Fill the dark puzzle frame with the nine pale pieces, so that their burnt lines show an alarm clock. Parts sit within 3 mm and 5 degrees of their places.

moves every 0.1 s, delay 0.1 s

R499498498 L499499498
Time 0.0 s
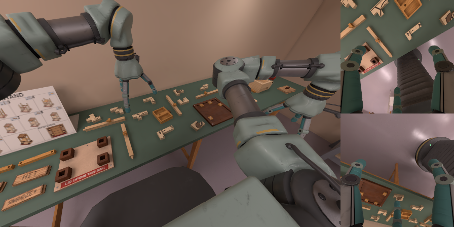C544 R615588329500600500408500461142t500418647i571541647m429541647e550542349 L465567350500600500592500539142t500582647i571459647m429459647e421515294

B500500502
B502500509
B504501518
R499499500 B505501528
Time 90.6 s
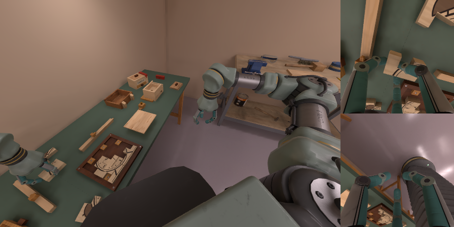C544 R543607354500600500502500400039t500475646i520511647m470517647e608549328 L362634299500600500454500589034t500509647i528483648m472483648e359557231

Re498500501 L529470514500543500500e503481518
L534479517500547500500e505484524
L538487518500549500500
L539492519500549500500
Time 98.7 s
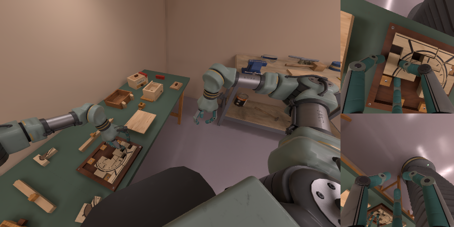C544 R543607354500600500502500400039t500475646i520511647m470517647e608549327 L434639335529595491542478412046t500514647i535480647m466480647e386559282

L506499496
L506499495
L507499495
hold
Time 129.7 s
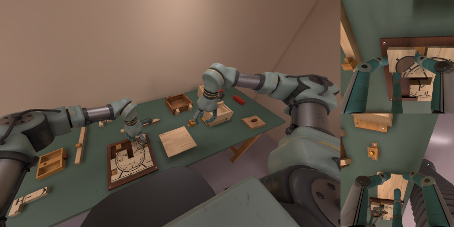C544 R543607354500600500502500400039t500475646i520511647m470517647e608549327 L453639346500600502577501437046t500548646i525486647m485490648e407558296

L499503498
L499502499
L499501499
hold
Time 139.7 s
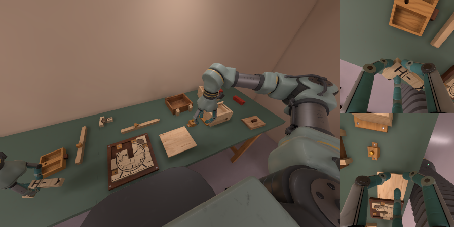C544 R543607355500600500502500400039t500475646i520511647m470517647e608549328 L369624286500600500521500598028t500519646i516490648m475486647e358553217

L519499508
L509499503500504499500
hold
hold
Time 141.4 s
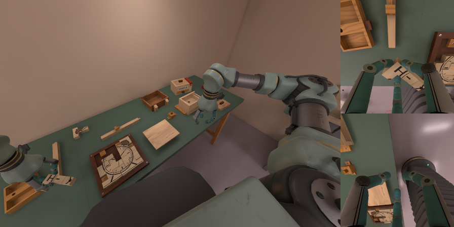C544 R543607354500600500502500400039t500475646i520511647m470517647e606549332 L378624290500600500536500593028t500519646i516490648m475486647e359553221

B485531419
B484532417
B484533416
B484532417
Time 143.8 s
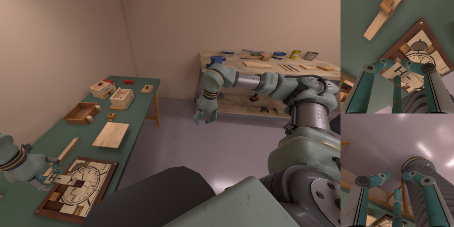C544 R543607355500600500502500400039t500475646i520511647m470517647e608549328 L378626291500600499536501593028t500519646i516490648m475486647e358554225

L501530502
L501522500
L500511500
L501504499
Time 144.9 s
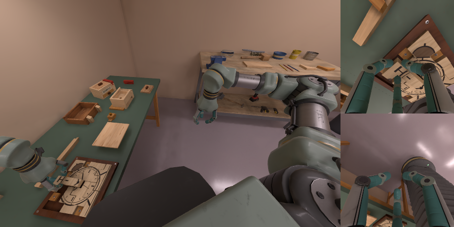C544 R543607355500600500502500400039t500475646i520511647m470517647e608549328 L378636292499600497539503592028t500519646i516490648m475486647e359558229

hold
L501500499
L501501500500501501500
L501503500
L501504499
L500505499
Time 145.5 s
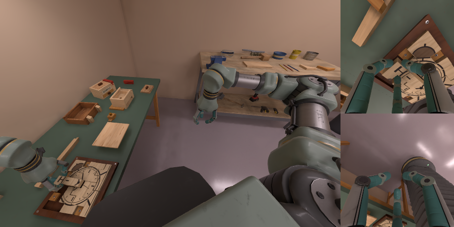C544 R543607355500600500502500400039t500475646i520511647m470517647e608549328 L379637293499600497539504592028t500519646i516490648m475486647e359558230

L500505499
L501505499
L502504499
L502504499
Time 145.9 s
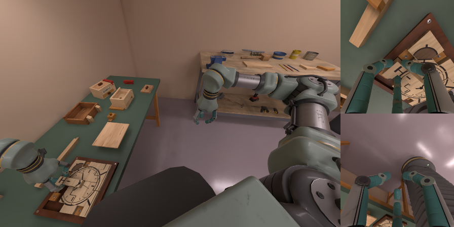C544 R543607355500600500502500400039t500475646i520511647m470517647e608549328 L379639292499600496540504592028t500519646i516490648m475486647e359559230

L501503499
L500503499
L500502499
L500502499
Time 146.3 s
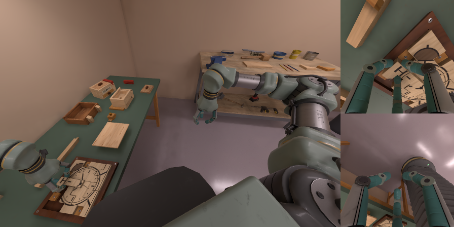C544 R543607355500600500502500400039t500475646i520511647m470517647e608549328 L379641292499600497539504592028t500519646i516490648m475486647e359560230

hold
hold
hold
hold
Lt500507500i506497500m494497500
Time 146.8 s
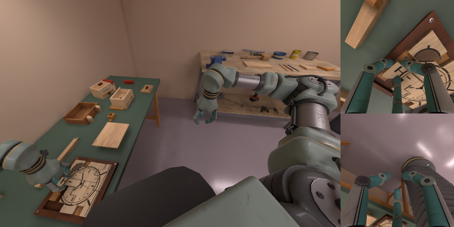C544 R543607355500600500502500400039t500475646i520511647m470517647e608549328 L379641292499600497539504592028t500519646i516490648m475486647e359561230

Lt500508500i505497500m493496500
Lt500508499i505497499
Lt500503500i503498500
Lt500499501m501500500
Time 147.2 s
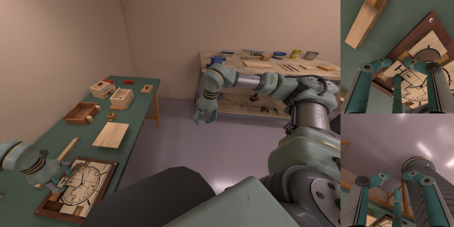C544 R543607355500600500502500400039t500475646i520511647m470517647e608549328 L379641292499600497539504592041t500527646i520488647m469483647e359561230

Lt500497501
hold
Li500500499m502500499
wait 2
L500492499
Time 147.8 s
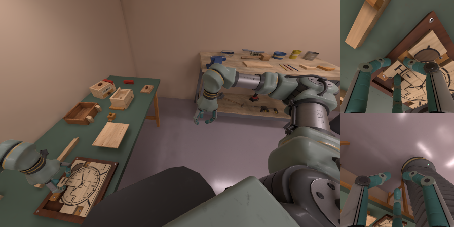C544 R543607355500600500502500400039t500475646i520511647m470517647e608549328 L379641292499600497539504592039t500525646i521488647m471483647e359560230

L499483498500499500500
L494469496500497500500
L487460493500493500500
L475462488500481500500
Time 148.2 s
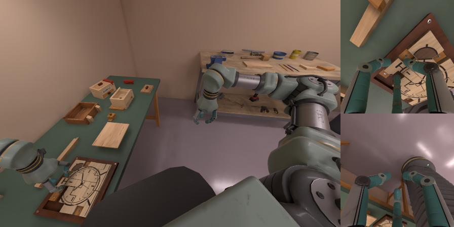C544 R543607355500600500502500400039t500475646i520511647m470517647e608549327 L378637292499600496539504592039t500525646i521487646m471483646e359559229

L465471484500469500500
L456483480500459501500
L453491478500454501500
L451495478500452501500
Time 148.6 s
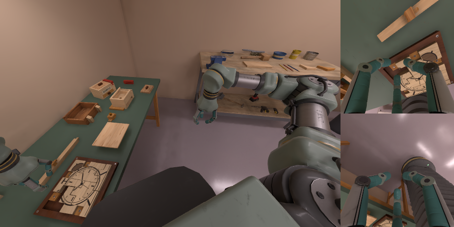C544 R543607355500600500502500400039t500475646i520511647m470517647e608549328 L369627288499600496512504599039t500525646i521487646m471483646e358555222

L451497477500452501500
L451498478500452501500
L451499477500453501500
L451499478500453501500
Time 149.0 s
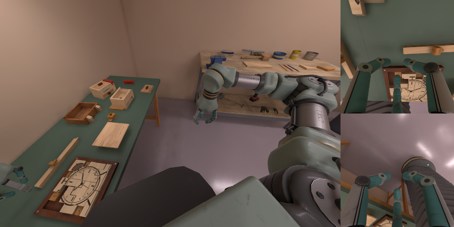C544 R543607355500600500502500400039t500475646i520511647m470517647e608549328 L353626281501600496460504591039t500525646i521487646m471483646e358555214

L450499477500453501500
L451498478500452502500
L451499477500452502500
L451499477501452502500
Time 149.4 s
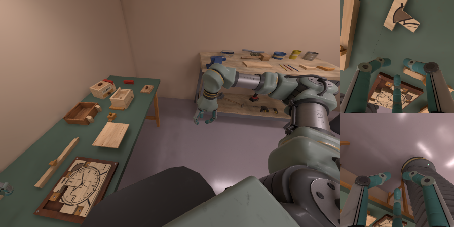C544 R543607355500600500502500400039t500475646i520511647m470517647e608549328 L337626274502600497419503558039t500525646i521487646m471483646e358556210

L451499477501453502500
L452501478501453502500e499500508
L453505479501454502500
L456513480501457502500
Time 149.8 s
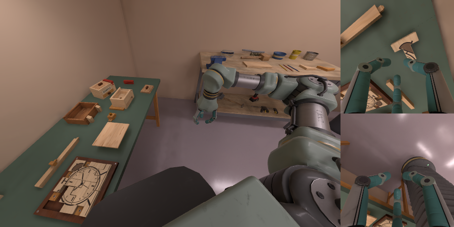C544 R543607355500600500502500400039t500475646i520511647m470517647e608549328 L321627267502600498400502509039t500525646i521487646m471483646e358556210

L461521482501463502500
L474525487500475501500
L486523493500486501500
L495515497
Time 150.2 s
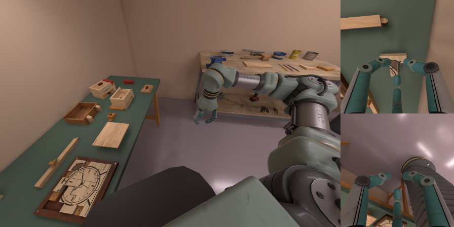C544 R543607355500600500502500400039t500475646i520511647m470517647e608549328 L308632262501600500406501466039t500525646i521487646m471483646e358559215

hold
L501501499
hold
hold
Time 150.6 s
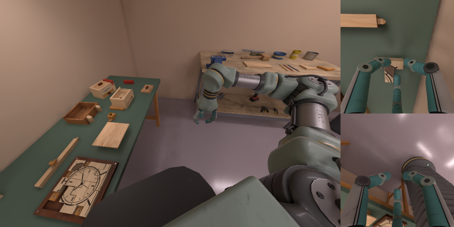C544 R543607355500600500502500400039t500475646i520511647m470517647e608549328 L306636261500600499408500462039t500525646i521487646m471483646e358561217

hold
Lt500496500m495497500
hold
Lt500497500
hold
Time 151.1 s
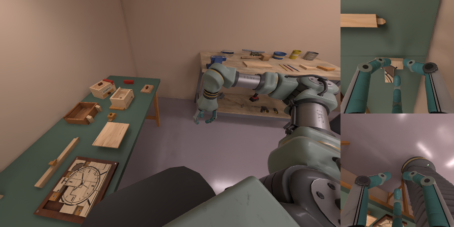C544 R543607355500600500502500400039t500475646i520511647m470517647e608549328 L306637261500600499408500462039t500522646i521487646m468481646e358561216

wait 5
L501502500
L501506500
L502513500
L502518500
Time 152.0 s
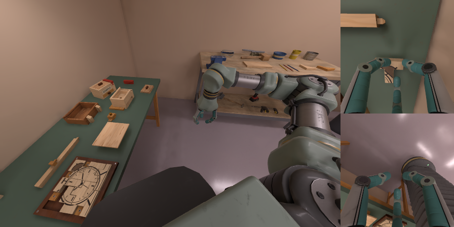C544 R543607355500600500502500400039t500475646i520511647m470517647e608549328 L306637261500600499408500462040t500521646i521487646m466480646e358561217

L501518500
L501514499
L501508499
hold
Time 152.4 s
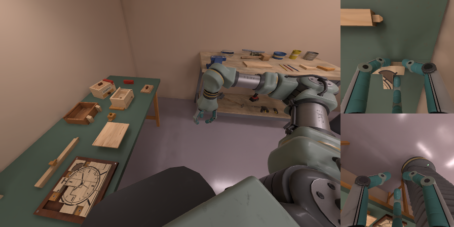C544 R543607355500600500502500400039t500475646i520511647m470517647e608549328 L306643261500600499408500462040t500521646i521487646m466480646e359564219

hold
hold
hold
Lt500493500i496503501m506504500
hold
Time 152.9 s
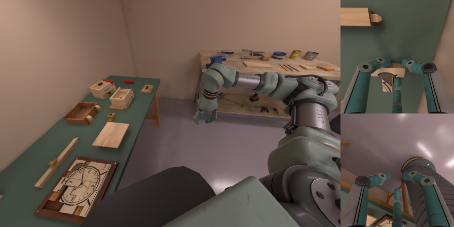C544 R543607355500600500502500400039t500475646i520511647m470517647e608549328 L306644261500600499408500462040t500521646i521487646m466480646e359565219

Lt500494500i496503501m506504500
Li494503500m506503500
Lt500498500i494503499m506504500
Lt500497500m506504500
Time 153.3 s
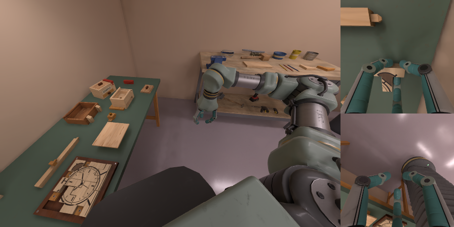C544 R543607355500600500502500400039t500475646i520511647m470517647e608549328 L306644261500600499408500462027t500515647i516491648m472484647e359565219

Li493504498m507504499
Lt500496499i492503498m508505499
Lt500496498i491502498m510506498
Lt500496497i491501497m510507497
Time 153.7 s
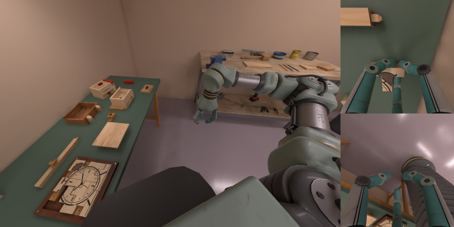C544 R543607355500600500502500400039t500475646i520511647m470517647e608549328 L306644261500600500408500462023t500514647i512495647m473484648e359565219

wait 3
L501491500
L502482500
L505464500
L511450500
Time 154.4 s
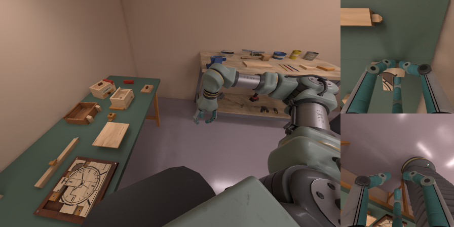C544 R543607355500600500502500400039t500475646i520511647m470517647e608549328 L306643261500600499407500462022t500513646i511495647m472485648e359564218

L528448501500499500500
L545456503
L563470504500498500500
L574482506500498500500
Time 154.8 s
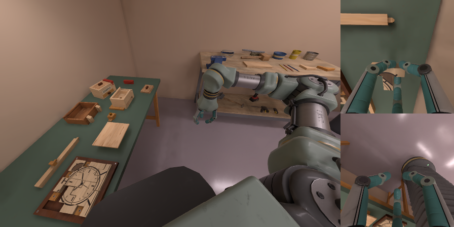C544 R543607355500600500502500400039t500475646i520511647m470517647e608549328 L313628262500600500408500462022t500513646i511495647m472485648e358556209

L582491506500498500500
L585496507500498499500
L586498507500498499500
L586499507
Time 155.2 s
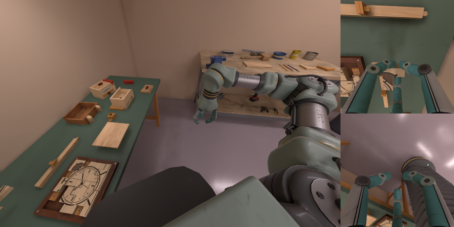C544 R543607355500600500502500400039t500475646i520511647m470517647e608549328 L337624264499600499409499459021t500513646i511495647m472485648e359554198

L585503507500498499500
L583509506
L570518505
L552528503500499499500e497509518
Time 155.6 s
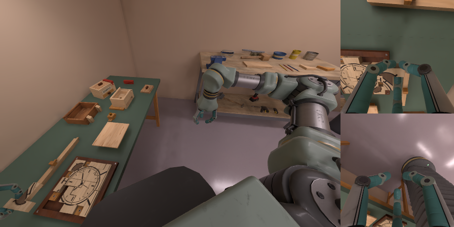C544 R543607355500600500502500400039t500475646i520511647m470517647e608549328 L363625267499600499410499457021t500513646i511495647m472485648e359555198

L531529501
L515524500
L506515499
hold
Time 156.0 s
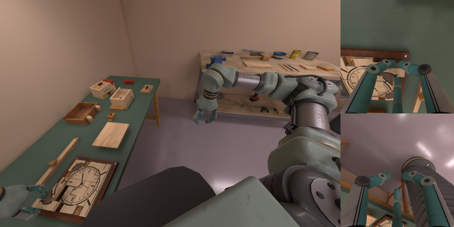C544 R543607355500600500502500400039t500475646i520511647m470517647e608549328 L377634268500600499410499457021t500513646i511495647m472485648e359558202

hold
hold
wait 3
L500499499501500499500
L500500499503502497500
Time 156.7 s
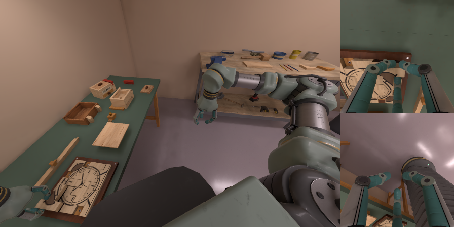C544 R543607355500600500502500400039t500475646i520511647m470517647e608549328 L377636268500600499410500457021t500513646i511495647m472485648e359559203

L500502499505503496500
L500503500
L500504499
L500505500
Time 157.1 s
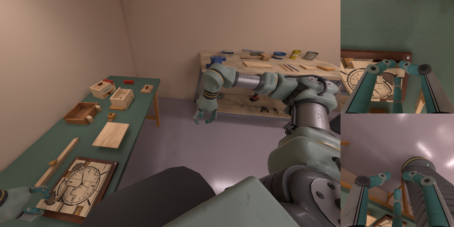C544 R543607355500600500502500400039t500475646i520511647m470517647e608549328 L377637268503600503409504459021t500513646i511495647m472485648e359558200

L500505499
L501505500
L502504500
L502504499
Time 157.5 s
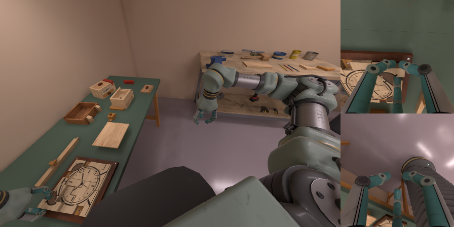C544 R543607355500600500502500400039t500475646i520511647m470517647e608549328 L377639268504600503409505459021t500513646i511495647m472485648e359559200

L501503499
L500503499
L500502499
L501502499
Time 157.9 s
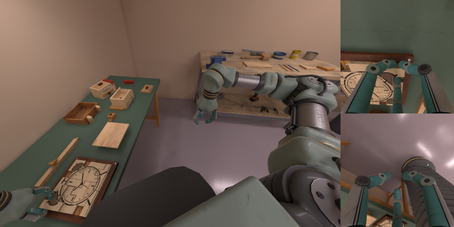C544 R543607355500600500502500400039t500475646i520511647m470517647e608549328 L377640268504600503409505459021t500513646i511495647m472485648e359559201

L501501499
hold
hold
hold
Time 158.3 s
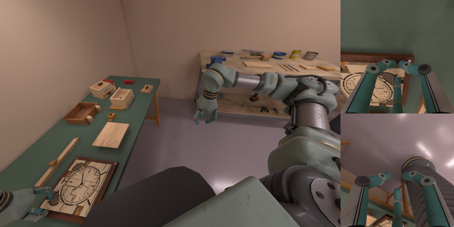C544 R543607355500600500502500400039t500475646i520511647m470517647e608549328 L377641268504600503409505459021t500513646i511495647m472485648e359560201

Lt500507499i505497499m495497500
Lt500506499i505497500m493496500
Lt500506499i505497500m493496500
Lt500505500i505497500
Lt500503501i505496500m500499499
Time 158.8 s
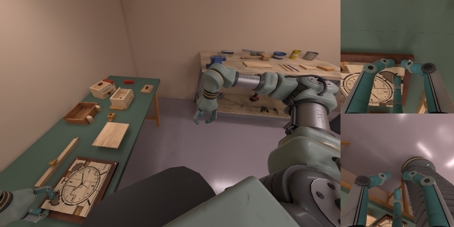C544 R543607355500600500502500400039t500475646i520511647m470517647e608549328 L377641268504600503409505459032t500519645i515493646m467482648e359560201

Lm502500499
hold
Lt500499501m501500499
hold
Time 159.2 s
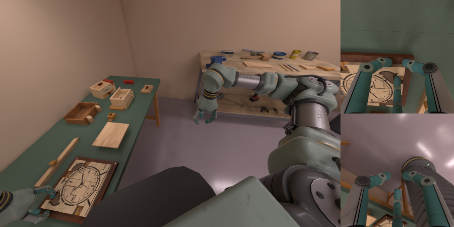C544 R543607355500600500502500400039t500475646i520511647m470517647e608549328 L377641268504600503409505459038t500521646i520489646m467481647e359560201

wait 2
L501491500
L501484500
L500477500
L500476499
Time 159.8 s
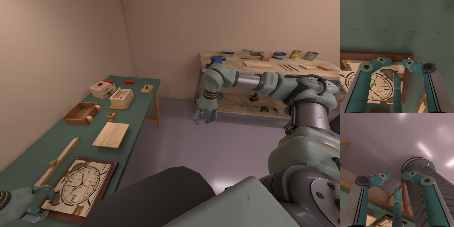C544 R543607355500600500502500400039t500475646i520511647m470517647e608549328 L377639268504600504409505459038t500521647i520489646m467481647e359559201

L500482499
L501489499
hold
hold
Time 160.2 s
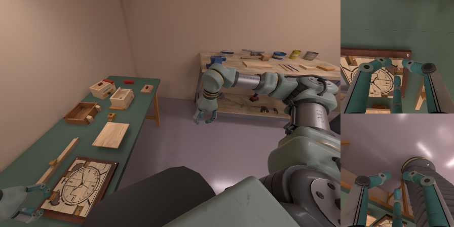C544 R543607355500600500502500400039t500475646i520511647m470517647e608549328 L377634268504600504409505459038t500521647i520489646m467481647e359558199

hold
L500493499t500509500i506496500m507504500
L501486500t500518500i513492500m500499500
L502473504t500524500i520488500m492495500
L504461510t500526500i523486500m482490500
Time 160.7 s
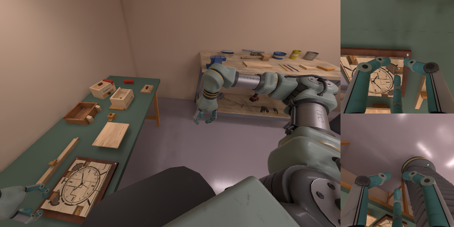C544 R543607355500600500502500400039t500475646i520511647m470517647e608549328 L377632268504600503409505459044t500528647i525486647m470483647e359557199

L507453523499500501500i517490500
L511450535498500502500
L514454542497500503500t500504500e494489555
L514460542497500503500e497488556
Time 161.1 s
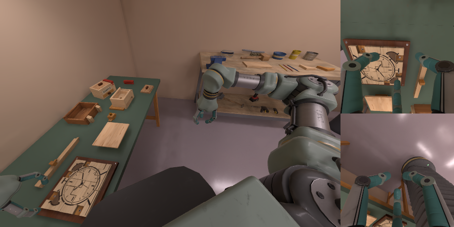C544 R543607355500600500502500400039t500475646i520511647m470517647e608549328 L379619274503600503409504459090t500553647i546473647m454474647e358555205

L512470533m499499500
L508479522
L505488511
L502494504
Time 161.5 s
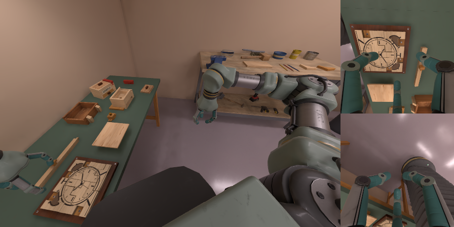C544 R543607355500600500502500400039t500475646i520511647m470517647e608549327 L383608285500600500409500459093t500555647i547473647m453473647e358552219

L501497501
hold
hold
hold
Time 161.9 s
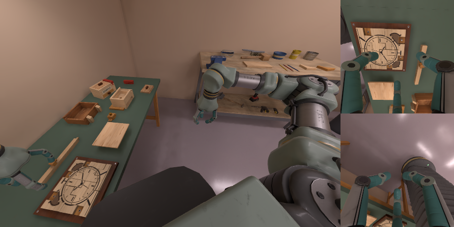C544 R543607355500600500502500400039t500475646i520511647m470517647e608549328 L383607287500600500409500459093t500555647i547473647m452473647e358551221

hold
hold
hold
hold
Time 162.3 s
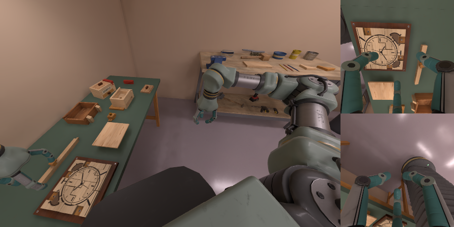C544 R543607355500600500502500400039t500475646i520511647m470517647e608549328 L383607287500600500409500459093t500555647i547473647m452473647e358551221

hold
hold
hold
hold
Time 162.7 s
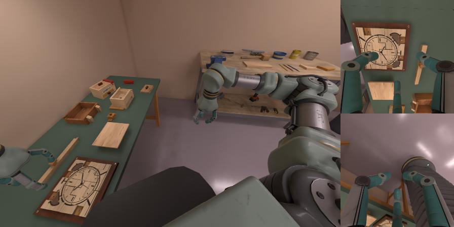C544 R543607355500600500502500400039t500475646i520511647m470517647e608549328 L383607287500600500409500459093t500555647i547473647m452473647e358551221

done
